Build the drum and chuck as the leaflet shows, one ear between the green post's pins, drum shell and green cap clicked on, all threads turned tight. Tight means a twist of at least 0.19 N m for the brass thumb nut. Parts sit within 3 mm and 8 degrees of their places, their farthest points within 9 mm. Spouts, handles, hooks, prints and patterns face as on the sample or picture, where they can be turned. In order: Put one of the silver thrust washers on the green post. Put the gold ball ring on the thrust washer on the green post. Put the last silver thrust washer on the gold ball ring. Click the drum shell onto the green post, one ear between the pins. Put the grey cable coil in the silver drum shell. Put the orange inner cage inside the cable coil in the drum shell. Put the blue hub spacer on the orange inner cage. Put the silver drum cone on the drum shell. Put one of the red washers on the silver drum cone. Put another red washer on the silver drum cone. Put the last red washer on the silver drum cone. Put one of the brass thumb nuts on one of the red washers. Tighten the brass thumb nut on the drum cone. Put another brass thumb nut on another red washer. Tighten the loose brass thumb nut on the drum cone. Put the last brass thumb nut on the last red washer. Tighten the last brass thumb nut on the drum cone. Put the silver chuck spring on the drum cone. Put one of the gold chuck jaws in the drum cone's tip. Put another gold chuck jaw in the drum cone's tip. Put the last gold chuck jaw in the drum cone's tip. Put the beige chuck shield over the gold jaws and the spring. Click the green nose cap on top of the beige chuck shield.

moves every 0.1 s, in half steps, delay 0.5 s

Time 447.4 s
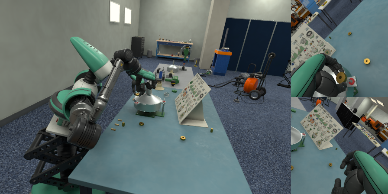C521 R506567444510598515590485540015t517526606i517568607m507543574r490540566l479539559e452588380 L496600522500600500407501536022t515472624i523435625m506435625r490457556l478458551e445571611

Lt501486496
hold
hold
L497504501
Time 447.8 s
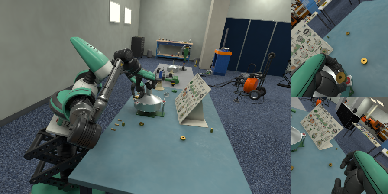C521 R506567444510598515590485540015t517526606i517568607m507543574r490540566l479539559e452588380 L496606522499600495407501536022t515472624i523435625m506435625r490457556l478458551e444574613

L497508501499500497500
L500510500
L500508500
hold
hold
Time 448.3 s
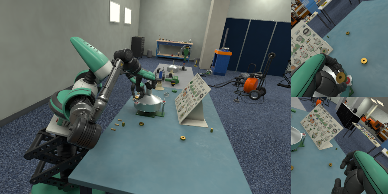C521 R506567444510598515590485540015t517526606i517568607m507543574r490540566l479539559e452588380 L496606522499600495407501536022t515472624i523435625m506435625r490457556l478458551e444575613

L500500500
hold
hold
L498504499
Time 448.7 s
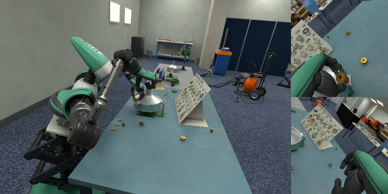C521 R506567444510598515590485540015t517526606i517568607m507543574r490540566l479539559e452588380 L495608522501600495407502536022t515472624i523435625m506435625r490457556l478458551e444576613

L498510499
L500514500
L499512502t501490497i499506498m500505498
Lt500496499i500502499m500502499
Lt500501500i500499500m500499500
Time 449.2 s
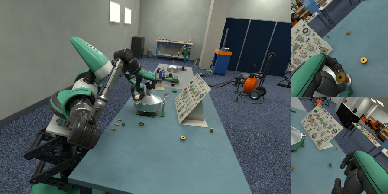C521 R506567444510598515590485540015t517526606i517568607m507543574r490540566l479539559e452588380 L496608522501600495407502536022t515472624i523435625m506434625r490457556l478458551e444576613

L498500499t500501500i500499500m500499500
Lt500502500i500498500m500498500
Lt500502500i500498500m500498500
Lt500503500i500497500m500497500
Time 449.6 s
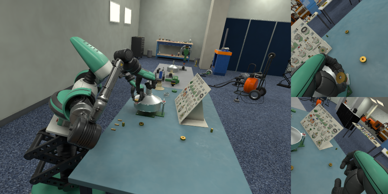C521 R506567444510598515590485540015t517526606i517568607m507543574r490540566l479539559e452588380 L495611522501600495407502536022t515472624i523435625m506434625r490457556l478458551e444577614

Lm500498500
Lt500503500i500497500m500498500r500501502l500501502
Li500497500m500498500r500501504l500501503
Li500498500r501503505l501502506
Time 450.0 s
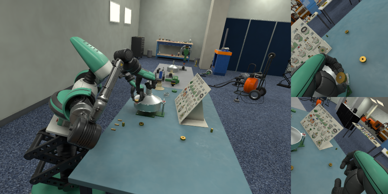C521 R506567444510598515590485540015t517526606i517568607m507543574r490540566l479539559e452588380 L495611522501600495407502536026t515474624i524433625m506432625r490457556l478458551e444577614

Lr500501506l500501504
Lt501501500l500500502
Lr500499503l500500502
Lr500500502
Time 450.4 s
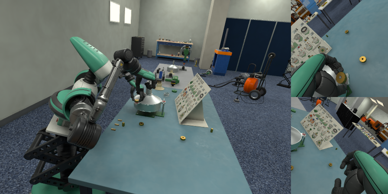C521 R506567444510598515590485540015t517526606i517568607m507543574r490540566l479539559e452588380 L495611522500600495407502536032t514477624i524429625m506429625r490458557l478459552e444577614

Lr500500502
Ll501500501
Lr500500501l501500501
L492500504506500499500
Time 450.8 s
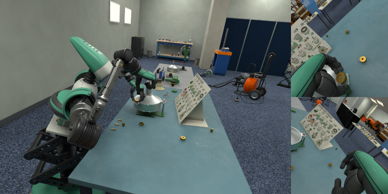C521 R506567444510598515590485540015t517526606i517568607m507543574r490540566l479539559e452588380 L495611522501600495407502536035t515478624i524428625m506428625r490460563l478460556e444577614

L485500504510500499500l500501501
L481498489509500501500
L476500474503500502500e511478483
L472500474m501504499e506480487
L468500483i500501500m501507499e502490494
L469500499m500510498
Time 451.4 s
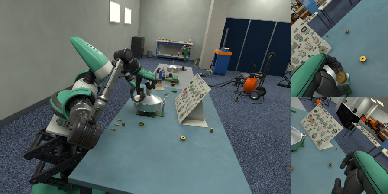C521 R506567444510598515590485540015t517526606i517568607m507543574r490540566l479539559e452588380 L495611522501600497407502536035t515478624i524428625m506428625r490460566l479460559e444577614

L475502512m499510498
L484500528m499510498
L493500539m498509498
L507500548m498510498
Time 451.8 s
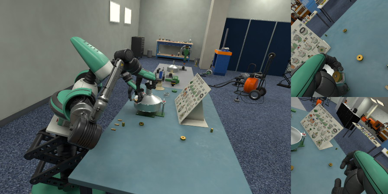C521 R507568444510598515590485540015t517526606i517568607m507543574r490540566l479539559e452588380 L492611519500600500407500536039t515478624i524428625m506422626r490460566l478461559e445573611

L519502551m498502499
L524506540m498497501
L529504529m498495501
L532504514i500492501m500495502
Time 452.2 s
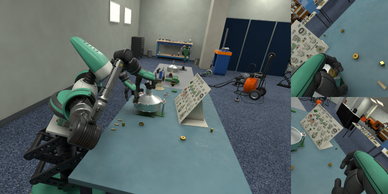C521 R506567443510598516590485540015t517526606i517568607m507543574r490540566l479539559e452588380 L485611519500600500407500538037t515478624i524428625m509425626r490460566l478461559e443574613

L531504501i500491501m501495501
L523502487i501489501m501497501
L516502472i501490501
L506500463i501493501e527482477
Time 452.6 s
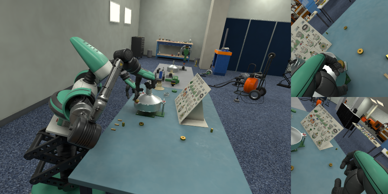C521 R506567444510598515590485540015t517526606i517568607m507543574r490540566l479539559e453588380 L487611528501600500407501537029t515478624i524433625m507435623r490460566l478461559e437577618

L493500457i502496501
L485498458i502501501
L478500464i501504500
L471500471i500505499
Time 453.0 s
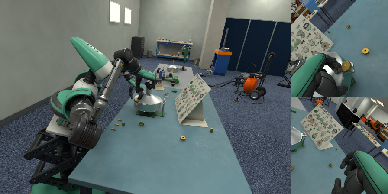C521 R506567444510598515590485540015t517526606i517568607m507543574r490540566l479539559e453588380 L493611530500600500407500536034t515478624i523430625m506429625r490460566l478461559e439578618

L468500483i499505499m500507498
L469500499m500509498
L476500515m500510498
L484500528m499509498
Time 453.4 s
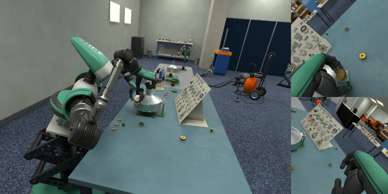C521 R506567444510598515590485540015t517526606i517568607m507543574r490540566l479539559e453588380 L494612523500600500407500536040t515479624i524421626m506426626r490460566l478461559e444575613

L493500539m498508498
L506502545
L516504544e469514525
L523504537m499497501e476512518
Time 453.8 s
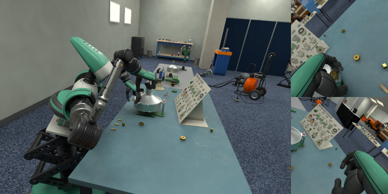C521 R506568444510598515590485540015t517526606i517568607m507543574r490540566l479539559e452588380 L488612518500600500407500537038t515479624i524428625m507423626r490460566l478461559e446573611

L529504529m500496501e485508512
L532504517i500492501m500495501e501508503
L531500504i500490502
L523502487i501489502m500498501
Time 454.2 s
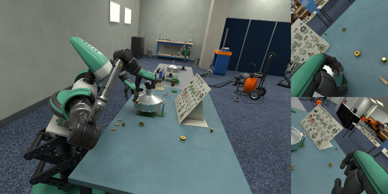C521 R506567444510598515590485540015t517526606i517568607m507543574r490540566l479539559e452588380 L485611523501600500407501537033t515479624i524428625m507434623r490460566l478461559e440576616

L516504472i501490502
L506504463i502493501
L498502460
L506502470i502501500
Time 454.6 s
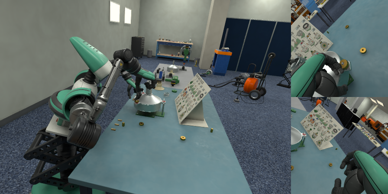C521 R506567444510598515590485540015t517526606i517568607m507543574r490540566l479539559e452588380 L491611530500600500407500536031t515478624i523435624m506430624r490460566l478461559e436578619

L517506482i500504500
L514506493i499505499
Li499505499
hold
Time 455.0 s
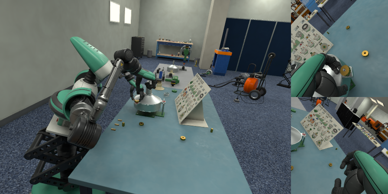C521 R506568444510598515590485540015t517526606i517568607m507543574r490540566l479539559e452588380 L494612526500600500407500536038t515478624i523422626m506428625r490460566l478461559e442577615

L500498500
hold
hold
Lt500498500i500502500m500503500
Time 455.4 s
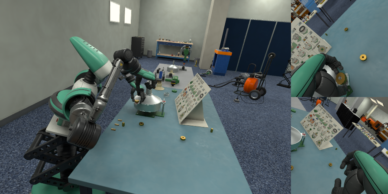C521 R506567444510598515590485540015t517526606i517568607m507543574r490540566l479539559e452588380 L496613521500600500407500536037t515479624i524425626m506428625r490460566l478461559e446576612

Lt500496500i500505500m500505500
Lm500505500
Lt500501500i500505500m500505500
Li500505500m500505500
Li500505500m500505500
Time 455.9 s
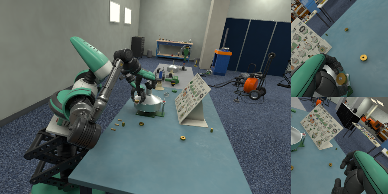C521 R506567444510598515590485540015t517526606i517568607m507543574r490540566l479539559e452588380 L497613522500600500407500536036t515479624i524428625m506428625r490460566l478461559e446576612

Li500505500m500505500
Li500505500m500505500
Li500501500m500503500
Lt501489498i499505498m500505497r500500499l501500499
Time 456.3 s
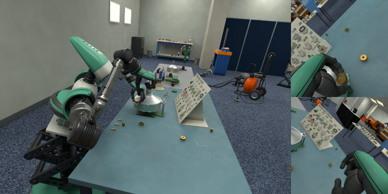C521 R506567444510598515590485540015t517526606i517568607m507543574r490540566l479539559e452588380 L497613522500600500407500536029t515477624i524432625m506433625r490460566l478461559e446576612

Lt502478495i498509496m500509495r500500497l501499498
Lt502475493i498511496m500511494l501499497
Lt502481495i499509497m500509496r500500497
Lr500500497l500500498
Lr500500497l500500498
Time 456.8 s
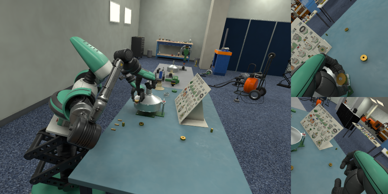C521 R506567444510598515590485540015t517526606i517568607m507543574r490540566l479539559e452588380 L497613522500600500407500536025t515479624i524438626m506439626r490460566l478461559e446576612

Lr500500497l500500498
hold
L498500499500504500500m499509496r500499497l500499498
L498500499498518499500
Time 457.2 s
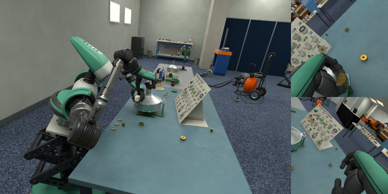C521 R506567444510598515590485540015t517526606i517568607m507543574r490540566l479539559e452588380 L497613522500600500407500536021t515476624i524439625m507440625r490460563l479460556e446576612

L498498499498534499500t502481495i498510497r500499498l500499498
L498500499500544500500t502478494i498511496m499511495r500499498l500499498e491520513
L498500499500546500500t501482495i498510496m500509496
L498500499500544500500r499499499
L500498500500544500500t501481495r499498499
